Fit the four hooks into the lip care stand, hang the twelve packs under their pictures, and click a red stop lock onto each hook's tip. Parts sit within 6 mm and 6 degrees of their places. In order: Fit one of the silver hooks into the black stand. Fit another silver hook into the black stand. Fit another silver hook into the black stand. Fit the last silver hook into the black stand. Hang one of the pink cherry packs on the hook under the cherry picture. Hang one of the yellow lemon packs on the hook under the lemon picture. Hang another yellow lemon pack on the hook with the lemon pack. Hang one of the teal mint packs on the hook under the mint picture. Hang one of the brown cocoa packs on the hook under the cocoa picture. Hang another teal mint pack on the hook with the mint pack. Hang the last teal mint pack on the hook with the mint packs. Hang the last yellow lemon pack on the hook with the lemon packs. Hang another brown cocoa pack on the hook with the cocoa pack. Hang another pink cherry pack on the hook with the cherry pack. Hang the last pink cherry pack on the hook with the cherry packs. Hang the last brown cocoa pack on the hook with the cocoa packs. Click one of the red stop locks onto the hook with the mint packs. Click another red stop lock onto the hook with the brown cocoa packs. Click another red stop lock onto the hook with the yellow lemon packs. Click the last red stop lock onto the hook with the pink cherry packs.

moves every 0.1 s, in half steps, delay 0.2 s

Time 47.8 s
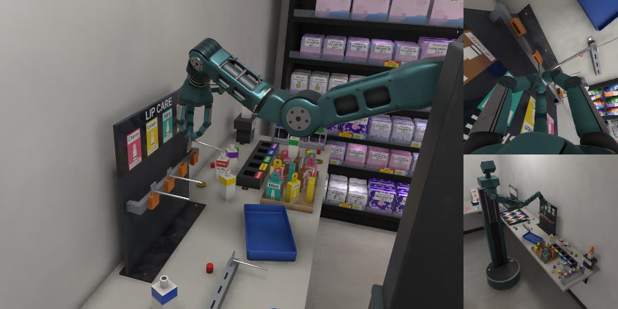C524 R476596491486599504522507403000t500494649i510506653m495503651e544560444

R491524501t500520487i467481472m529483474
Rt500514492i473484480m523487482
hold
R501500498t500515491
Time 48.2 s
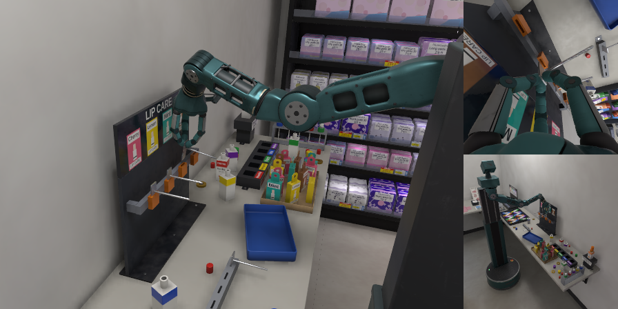C524 R473603492486599504522507403000t500494649i510506653m495503651e543559444

hold
R500500500
hold
hold
hold
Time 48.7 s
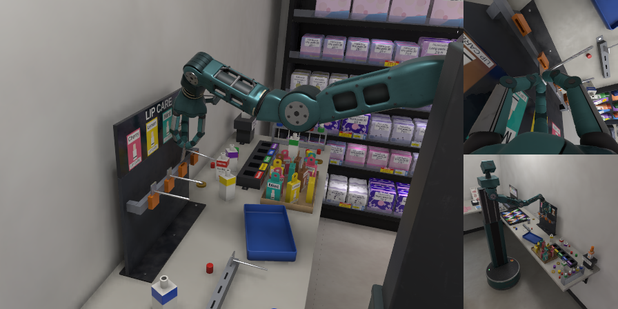C524 R473603492486599504522507403000t500493650i510506653m495503651e544560444

R503508497501502503500
R506516495501504503500
R506518495
R503514499
R500512500
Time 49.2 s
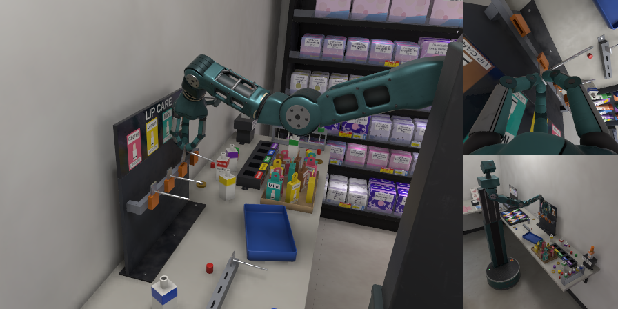C524 R473605491485599505521508402000t500493650i510506653m495503651e544562443

R499512502
R493512502
R489512503m523487481
R489514503
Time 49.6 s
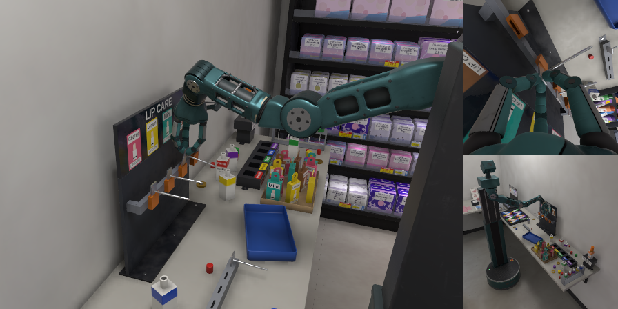C524 R473608491485599505520508402000t500493650i510506653m495503651e544562443

R489520503t500518489i470483476m526485478
R491522503t500520486i467481472m528484474
R495520503t500519487i468481473m527484475
R497514501t500515491i473484480m523487482
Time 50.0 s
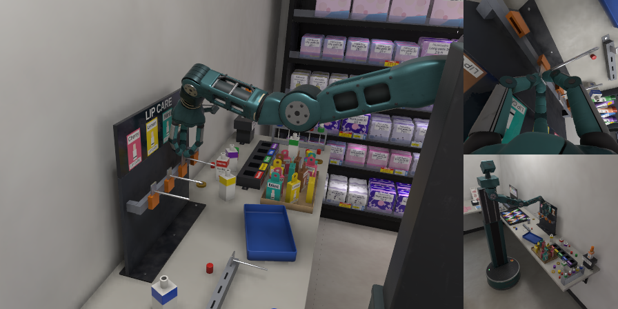C524 R471611492485599505520508402000t500493650i510506653m495503651e543558444

R498508499t500517489i470483476m526485478
R498504499t500520486i467481472m528484474
Rt500523484i464479468m531482470
Rt500518489i470482476m526485478
